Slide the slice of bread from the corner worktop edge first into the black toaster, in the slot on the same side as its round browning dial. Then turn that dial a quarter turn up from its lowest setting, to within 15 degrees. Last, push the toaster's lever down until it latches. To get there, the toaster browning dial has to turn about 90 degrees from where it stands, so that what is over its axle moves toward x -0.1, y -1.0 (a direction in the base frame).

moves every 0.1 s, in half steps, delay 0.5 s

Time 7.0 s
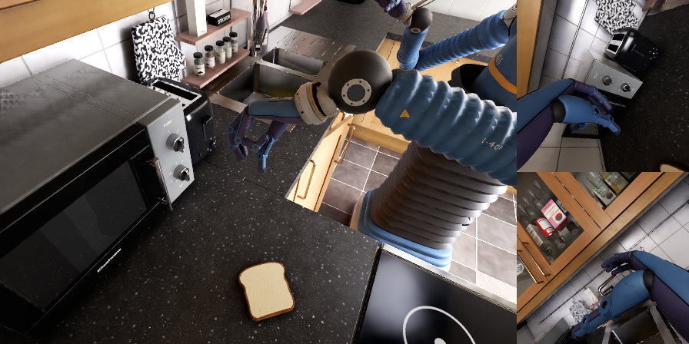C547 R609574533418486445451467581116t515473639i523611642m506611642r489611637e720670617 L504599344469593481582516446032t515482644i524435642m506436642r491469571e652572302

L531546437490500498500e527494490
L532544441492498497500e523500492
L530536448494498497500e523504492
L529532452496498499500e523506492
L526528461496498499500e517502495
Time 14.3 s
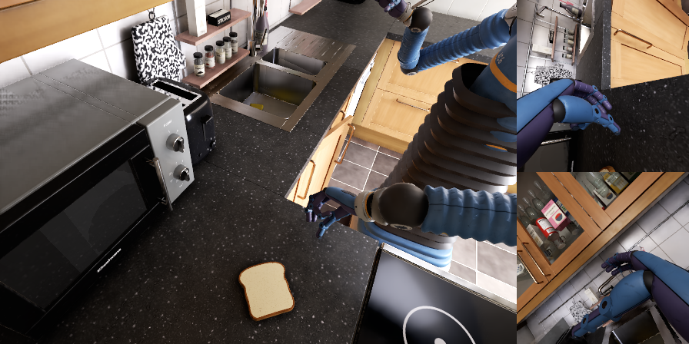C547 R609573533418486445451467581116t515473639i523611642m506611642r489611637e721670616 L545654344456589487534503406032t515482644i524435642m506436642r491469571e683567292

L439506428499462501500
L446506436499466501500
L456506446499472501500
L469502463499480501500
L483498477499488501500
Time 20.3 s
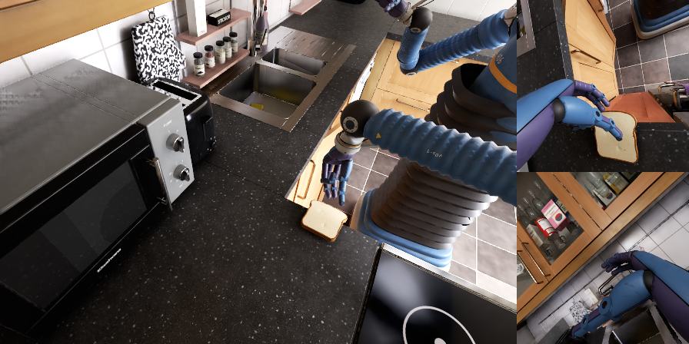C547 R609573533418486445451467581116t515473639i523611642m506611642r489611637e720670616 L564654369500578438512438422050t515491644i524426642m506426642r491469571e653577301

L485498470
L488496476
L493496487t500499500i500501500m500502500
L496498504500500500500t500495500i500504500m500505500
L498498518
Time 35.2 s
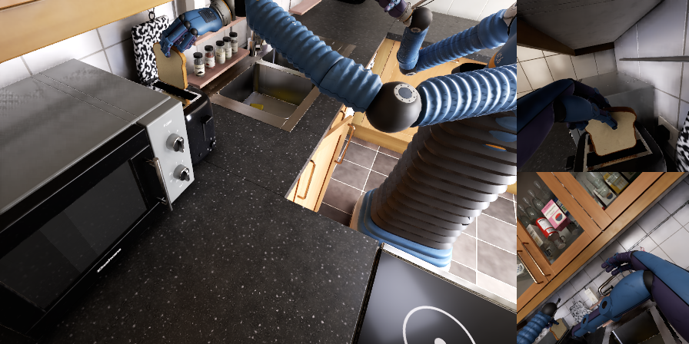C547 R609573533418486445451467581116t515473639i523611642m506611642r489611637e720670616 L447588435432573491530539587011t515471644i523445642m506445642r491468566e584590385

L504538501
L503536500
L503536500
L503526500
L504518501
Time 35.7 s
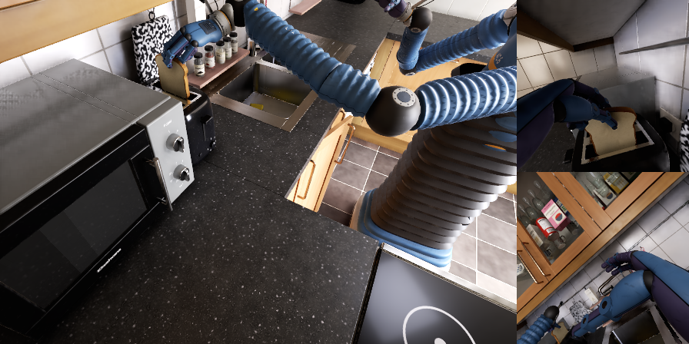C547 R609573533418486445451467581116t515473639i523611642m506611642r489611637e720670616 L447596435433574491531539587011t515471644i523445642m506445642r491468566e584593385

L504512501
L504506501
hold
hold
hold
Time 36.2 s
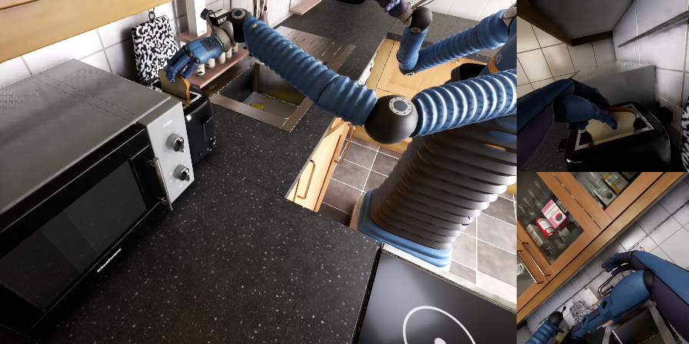C547 R609573533418486445451467581116t515473639i523611642m506611642r489611637e720670616 L447607435433574491531538587011t515471644i523445642m506445642r491468566e585598384

Li500499500
Lt500504500i500496500m500496500r500500502
Lt500509500i500492500m500492500r500501504
Lt500511500i500492500m500491500
hold
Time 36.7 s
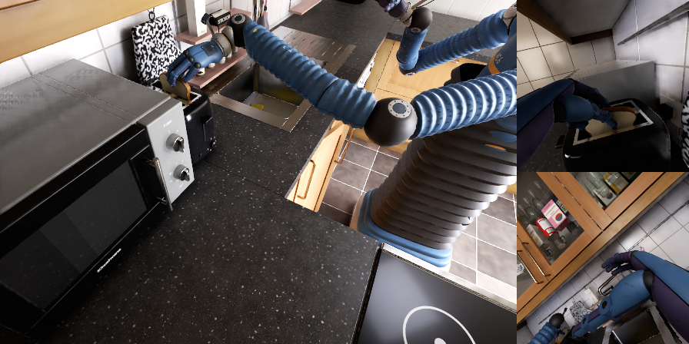C547 R609573533418486445451467581116t515473639i523611642m506611642r489611637e720670616 L447609435433574491531538587011t515471644i523445642m506445642r491468566e586599384

hold
hold
hold
hold
L504494501
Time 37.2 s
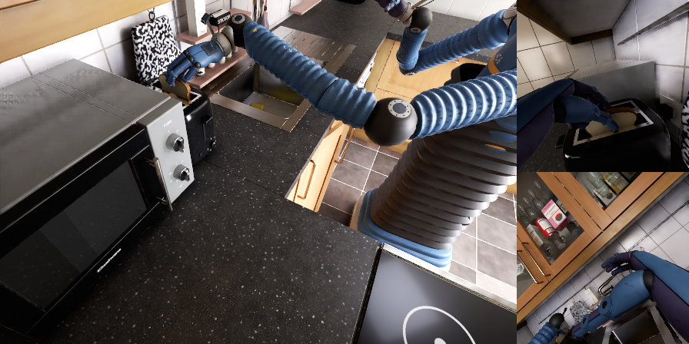C547 R609573533418486445451467581116t515473639i523611642m506611642r489611637e720670616 L447609435433574491531538587026t515479644i523438642m506438642r491469570e586599384

L509488497t500504500i500496501m500496501e499494501
L517478492e502492490
L527466488i500496500m500497500e505488479
L537462484501500499500
L547460474506502497500
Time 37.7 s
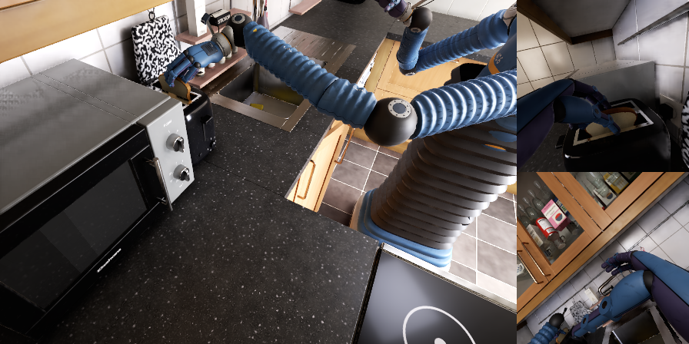C547 R609573533418486445451467581116t515473639i523611642m506611642r489611637e720670616 L447609435434574491531538587032t515482644i523436642m506435642r491469570e586599384

L557468467514502495500
L564476460521502493500
L567484457526504492500e535504424
L561490460524504493500
L544492471518502493500
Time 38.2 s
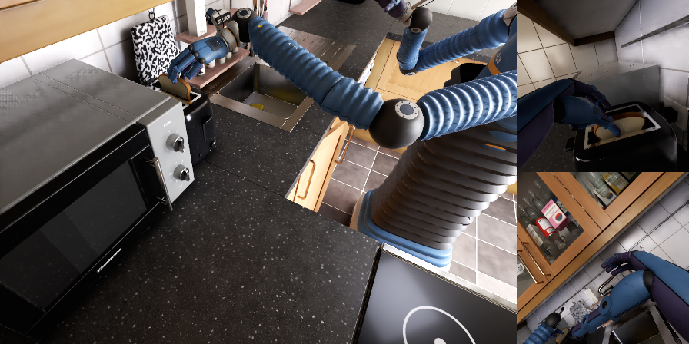C547 R609573533418486445451467581116t515473639i523611642m506611642r489611637e720670616 L452604432434574491530538587040t515486644i523431642m506431642r491469570e587597378

L526494486511502495500
hold
R503498503
hold
hold
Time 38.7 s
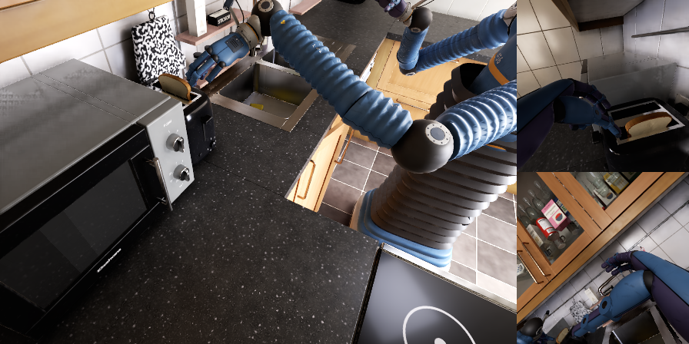C547 R609573533418486445451467581116t515473639i523611642m506611642r489611637e720670616 L467600422437578506535520592040t515486644i523431642m506431642r491469570e595597359

hold
L504494501t500505500i500494501m500504498
Lt500517500i498481503m499520485
Lt500528498i496468502m499529465
Lt501531496i493467499m500527448
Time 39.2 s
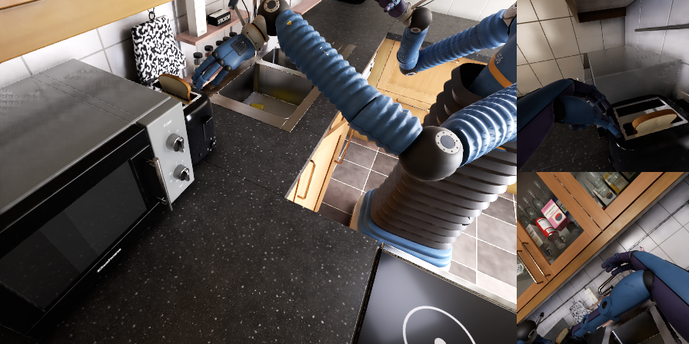C547 R609573533418486445451467581116t515473639i523611642m506611642r489611637e720670616 L470600421439579511536515592040t515486644i523431642m506431642r491469570e597598356

Lt500526494i494479497m501513463
Lt500514496m501504482
Lm501501492
Lm500500494
Lt500496502i500502500
L509498497503500500500t500493502i500505500
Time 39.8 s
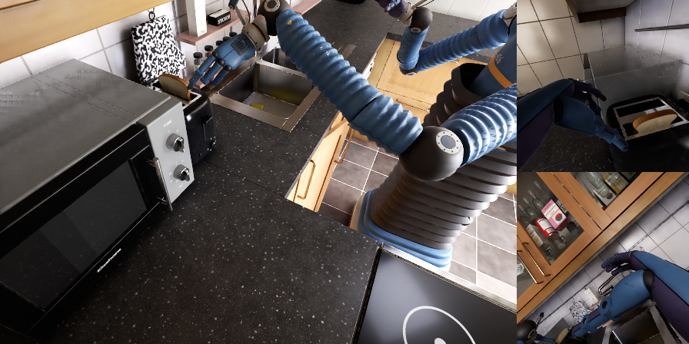C547 R609573533418486445451467581116t515473639i523611642m506611642r489611637e720670616 L470599421439579511536515592073t516517642i518394644m506465594r491469570e597598356

L517504495507500499500t500490502i500508500
L530510488514502497500t500489502i500510500
L541516482520504495500t500491503i500510500
L553522474527504493500t500488501i500510500
L558530474531504489500t500488500i500510500e548506434
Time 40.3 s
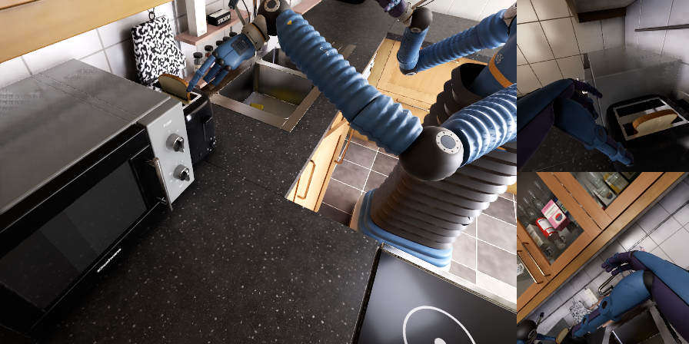C547 R609573533418486445451467581116t515473639i523611642m506611642r489611637e720670616 L470599421439579511536515592083t515526639i515390642m506466581r491469570e597598356

L551540475534506489500t499490498i499511500e548504437
L538546479534506489500t499496499i499511500e545512448
L521560485534506489500t500499500i500511500e537518461
L506568489533504491500i500510500
L492578491533504491500t501496498i500510500
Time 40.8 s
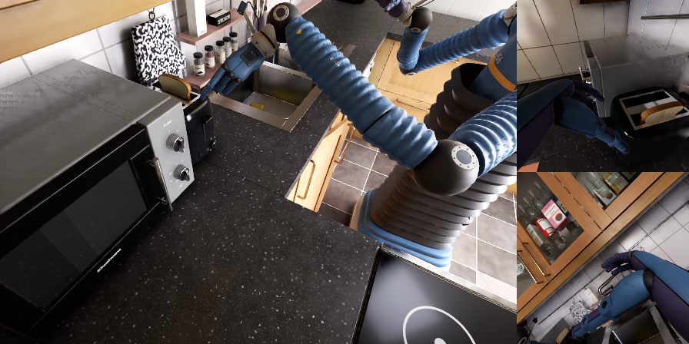C547 R609573533418486445451467581116t515473639i523611642m506611642r489611637e720670616 L478604417442578523538500593059t515509645i516405642m506466581r491469570e603600346

L486578494533506491500t500495500i500510500
L483580494533506491500t500493501i500505500
L485580496533504491500t499491501i500505500
L485582496533504491500t499489501e507528502
L485580496530504491500t499497501i500501500
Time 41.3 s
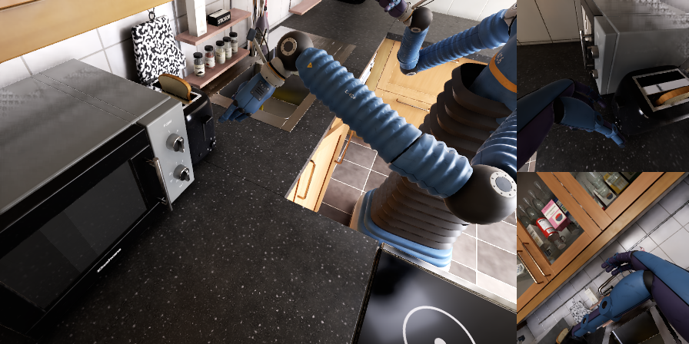C547 R609573533418486445451467581116t515473639i523611642m506611642r489611637e721670616 L486619414451572549540469586042t515501643i515423642m506466581r491469570e615603333

L486570497527504493500t500497501i501505499m501501498r500499499
L489556500523504495500t500499500i500501500m501501500r500500501
L493538498516502496500t500497500r500500501
L499524499510502496500
L500508500t499496500i500499500
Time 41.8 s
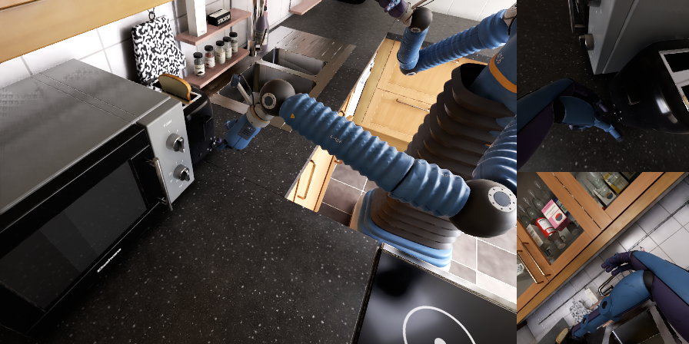C547 R609573533418486445451467581116t515473639i523611642m506611642r489611637e720670616 L482640413460558571539441571027t515491644i515434642m506465580r491469570e619610331

Lm500501500
Lt498496500
Lt498496500
Lt498497500i500503499m500501499r500500499
L500494503t499498500i500502500m500501500r500500499
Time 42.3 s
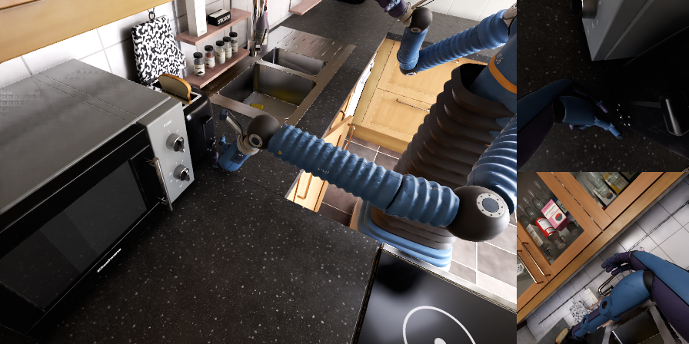C547 R609573533418486445451467581116t515473639i523611642m506611642r489611637e720670616 L479654413465546582538427557024t516489645i515435642m507465580r491469571e619617333

L496494507t499496500r500500499
L490496510r500500501
L487496513t499496500r500500501
L484496513t499499500i500501500
L487496513t499496500i500505499m500502498r500500498
L491496508t499499500i500501500m500502501r500500499
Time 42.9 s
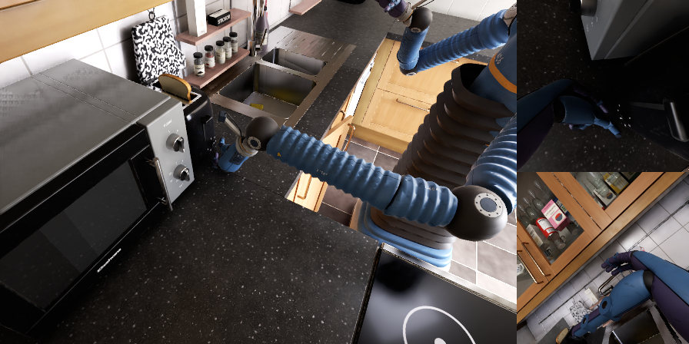C547 R609573533418486445451467581116t515473639i523611642m506611642r489611637e720670616 L478655413465546582538427557021t516486644i515436642m506464580r491469570e619617333

Lt499500500r500500501
Lt499496500i500503499m500501499r500500499
Lt499491501i501506498m501501496r500499497
Lt499486501i501511497m501500496r500500496
Lt499486500i501511496m500500496r500500496
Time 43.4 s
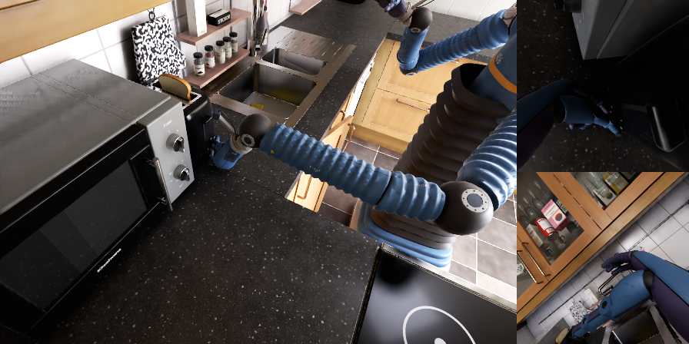C547 R609573533418486445451467581116t515473639i523611642m506611642r489611637e720670616 L474655416465546582538427557017t516484645i515439642m506464579r491469570e616619337

Lt499480499i501514494m500500496r500499496
Lt500477499i502517493m500500496r500499496
Lt501475499i502519493m501500496r500499497
Lr500499497
Lm500500496r500499497
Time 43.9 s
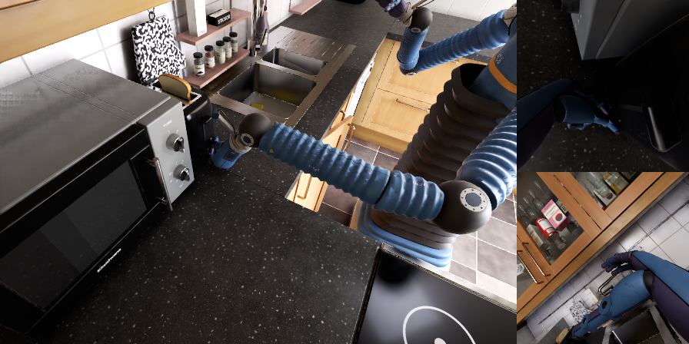C547 R609573533418486445451467581116t515473639i523611642m506611642r489611637e720670616 L474655417465546582538427557011t516480645i516444640m506464578r491468566e615619338

Li502519492m500500496r500499497
Lr500499498
L503498503497500503500m500500496r500498498
L503496503490500507500
L503494503480500511500
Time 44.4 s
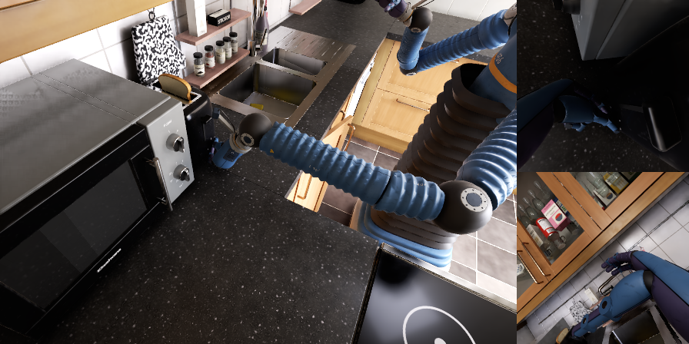C547 R609573533418486445451467581116t515473639i523611642m506611642r489611637e720670616 L474654416465546582538427557010t516479645i516445641m506463576r491466561e615619338

L503494506472500514500m501500496
L503494506467500518500
L503496506467500518500e494492503
L503496506467500518500
L504494507466500519500
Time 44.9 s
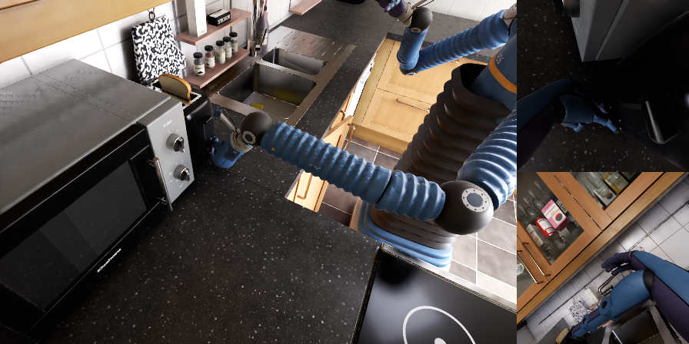C547 R609573533418486445451467581116t515473639i523611642m506611642r489611637e720670616 L474654416464549579540431561010t516479645i515446641m506462572r491464557e616619337

L504496507466498519500t498477499i503519491m500500497
L504496507466498519500
L504496507466500516500
L503496506466500516500
L504496507466500519500
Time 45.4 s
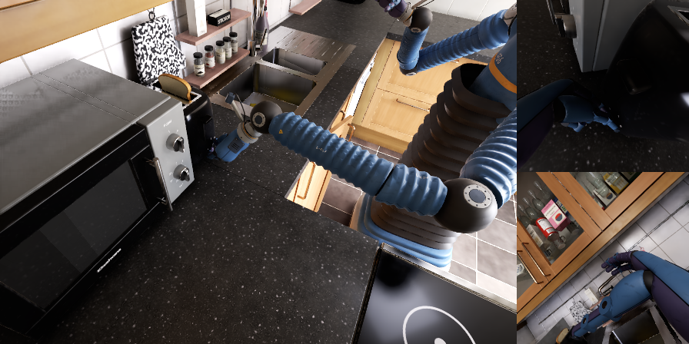C547 R609573533418486445451467581116t515473639i523611642m506611642r489611637e720670616 L474654417454564562550461577009t517477645i515446641m507462570r491464557e615616337

L506498506466500519500e493506513
L506498506467500518500e493506513
L504498507467500518500e491508514
L504498507466500519500e493512515
L504498507466498519500t498477498i504520490m500501497e491512517
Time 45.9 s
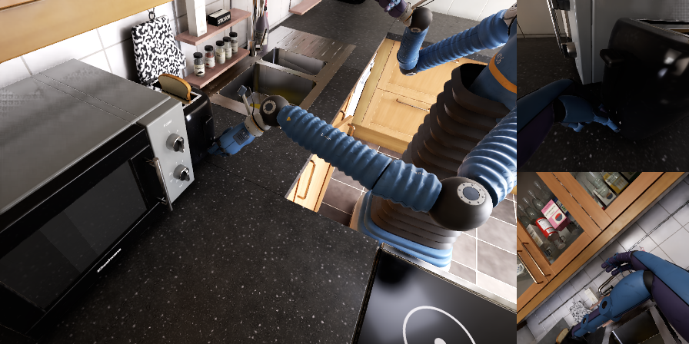C547 R609573533418486445451467581116t515473639i523611642m506611642r489611637e720670616 L474654417444571543553490584009t517477645i514445641m507462569r491464557e614617338

L503500506467500518500
L503500506467500518500
R503496500 L504500504466500519500
L503500506466500519500
L503500506466500519500t497477499
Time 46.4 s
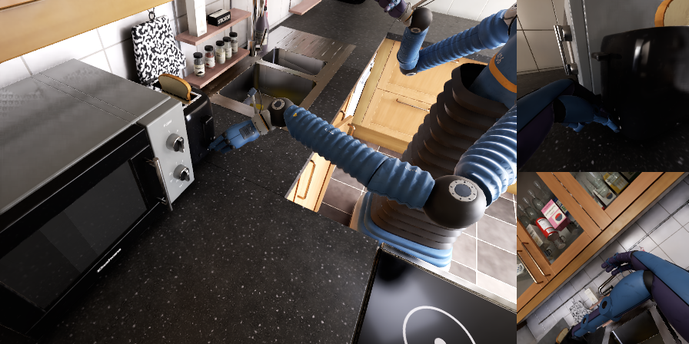C547 R609573533418486445451467581116t515473639i523611642m506611642r489611637e720670616 L474654417431570520552528581009t516477645i514446641m507462568r491464557e613618341

L503500506467500521500
L503500506470500518500e491510517
L503500503474500514500
L501500501481500510500
hold
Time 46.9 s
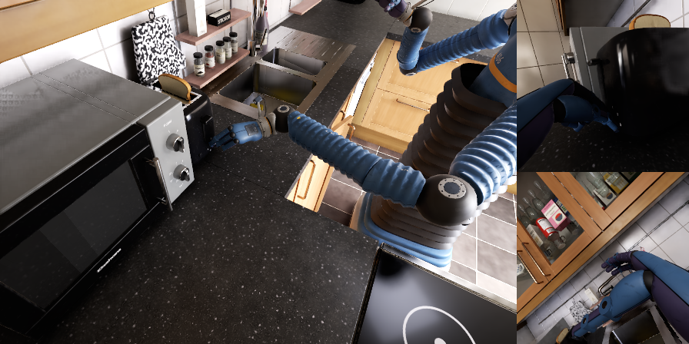C547 R609573533418486445451467581116t515473639i523611642m506611642r489611637e720670616 L475654417421561501545558568009t516478644i515445641m506462568r491464557e612621344

hold
hold
Lt499488500i502511495m500501499
Lt500501500i500501500m500500499
Li500499500m500500499
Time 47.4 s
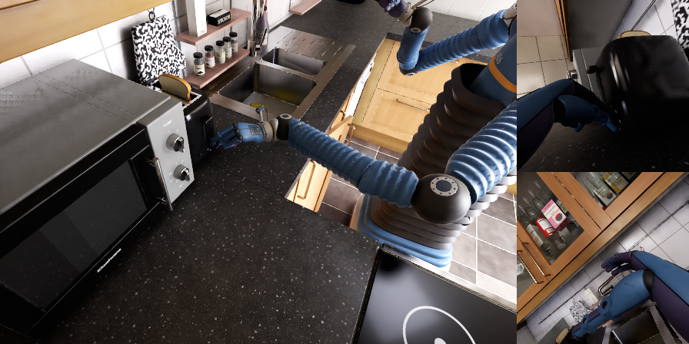C547 R609573533418486445451467581116t515473639i523611642m506611642r489611637e720670616 L475654418415551490538574556010t515478645i515445641m506462567r491464557e611623346

Lm500500499
Lt499500500
L500496500t499501500i500499500
Lt499505500i500495500m500500501r500500501
Lt499507500i500490501m501500502r500502506
Lt498507500m501503506r500502506
Lt499502500m500501505r500502507
Lt499498500i500499500m500502509r500502506
Lr500502506
Lt499497500
Lm500501504
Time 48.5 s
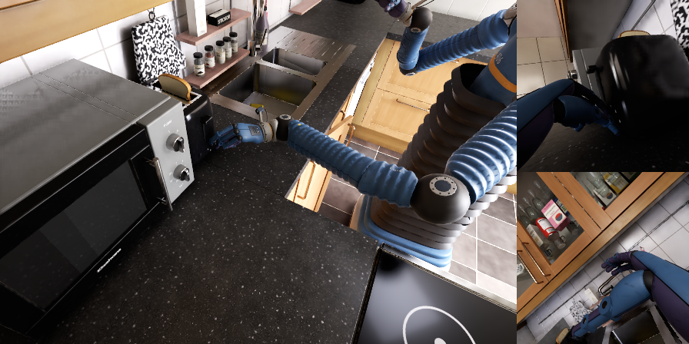C547 R609573533418486445451467581116t515473639i523611642m506611642r489611637e720670616 L474654418415551490538574555020t516484645i515438642m506462568r491465559e611623346

Lt499498500
hold
L507494499
L514492495
L523488489499502499500
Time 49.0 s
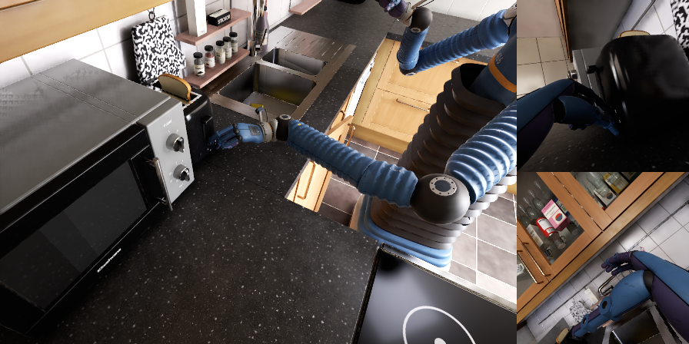C547 R609573533418486445451467581116t515473639i523611642m506611642r489611637e720670616 L474654418415551490538574555022t516486645i515433642m506464577r491468570e611623346

L528482486496504499500i500502500
L531470486492510494500t499496500i500505500
L530460485487516490500t499492500i500508500
L526448483483522486500t499489500i500510500e525444448
L523442483482524484500t499489500i500505500e526436447
L514432483482526484500t499495500i500505500
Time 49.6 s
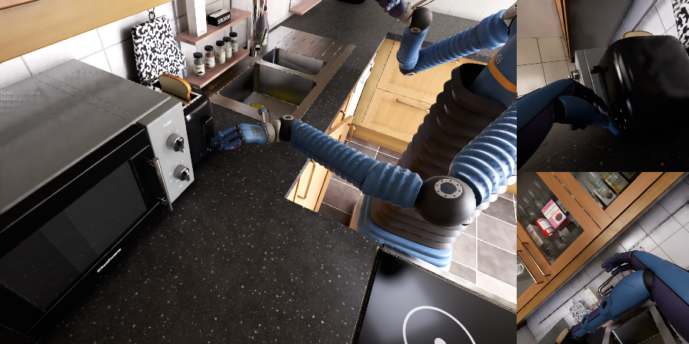C547 R609573533418486445451467581116t515473639i523611642m506611642r489611637e720670616 L477653416415552491539574555022t516485645i515433642m506464578r491468570e612622343

L505426482482526484500t499497500
L495416480480526483500t498497500i500503500
L489412480479526484500
L483414483482526484500
L480420486483524486500t499497499
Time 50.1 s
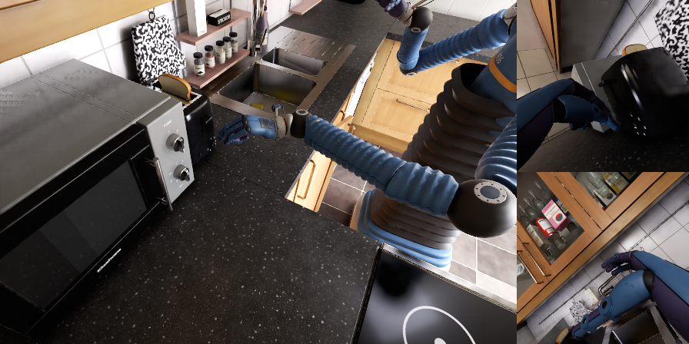C547 R609573533418486445451467581116t515473639i523611642m506611642r489611637e720670616 L484640411421561498557575534007t516476645i515443642m506464578r491468570e620607328

L476438495486520488500
L473458504487516490500t499497499m500501503
L477478511492512494500i500504498m500501502
L486488508496508496500t499497499i500505498m500501498r500500497e484492513
L496494504t499499499i499500500m500501502r500500501
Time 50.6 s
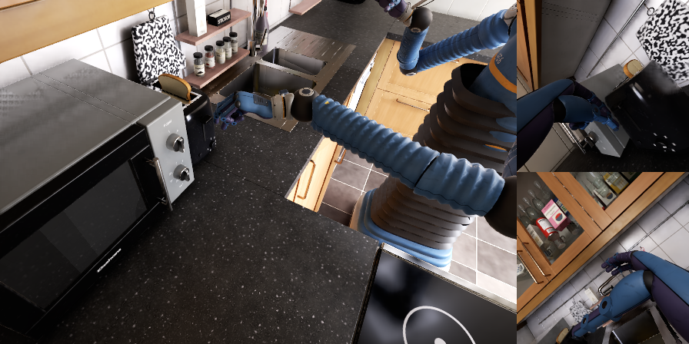C547 R609573533418486445451467581116t515473639i523611642m506611642r489611637e720670616 L481621407430572503572569506005t516474645i515445643m506464578r491468570e624595321

Li500498501m500501502
Lr500500502
Lm500501502
hold
L500498503500500503500t499497498i500503500
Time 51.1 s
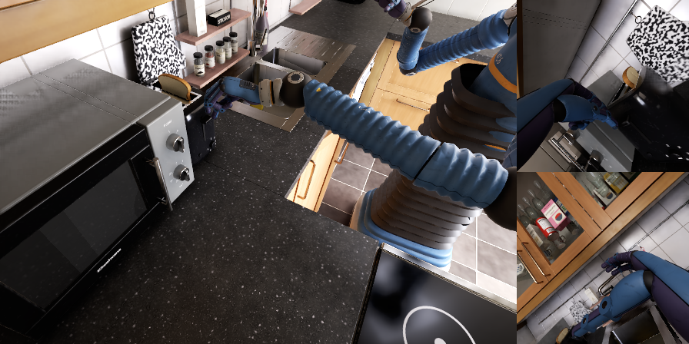C547 R609573533418486445451467581116t515473639i523611642m506611642r489611637e720670616 L475616408435576505576565495000t517471644i515449641m506464578r491468568e622592323

L499500504500500508500t499495498i500505500
L497506506500500514500t499495498
L496510507501500518500t498498499i500505500
L496516507501500518500t498500499i500506500
L498524507501500516500t498496499i500506498m500500499r500500499
L501530504i501506497m500500497r500500496
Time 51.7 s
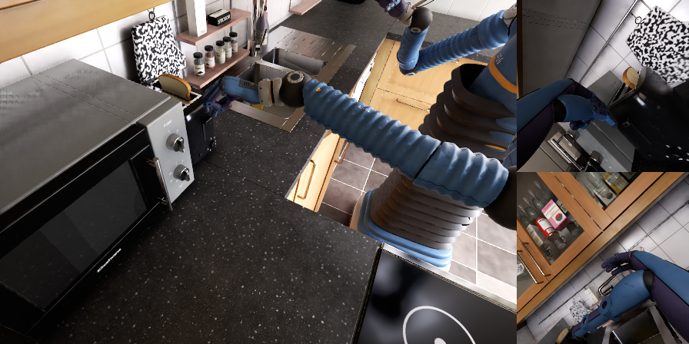C547 R609573533418486445451467581116t515473639i523611642m506611642r489611637e720670616 L475616408435576505575566495000t517468644i515447642m506465581r491468571e622592323

L501534501t499498499i501505498
L501540501i501505498m500500497
L500544500t499500499
L500544500t499502499i500505498
L500544500t499503499m500501499r500500501
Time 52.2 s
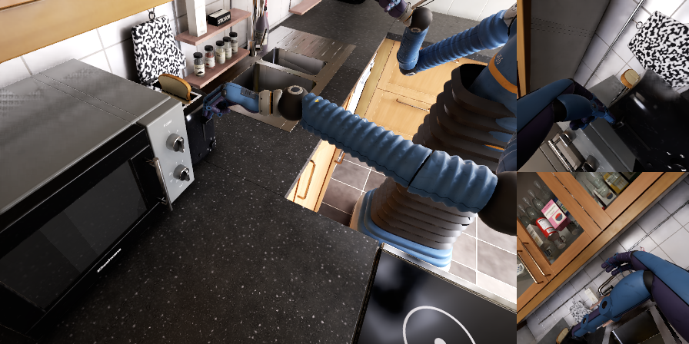C547 R609573533418486445451467581116t515473639i523611642m506611642r489611637e720670616 L473620409425566505566575495000t517461643i515450644m506465582r491468570e622597324

L500542500t499504499i500505499m500501500r500500502
L501536501t499505499r500500502e493510510
L501534501t499506499i501505499m500501500r500500502
L499530501t499508499i501505498m500501501
L499528501r500500501
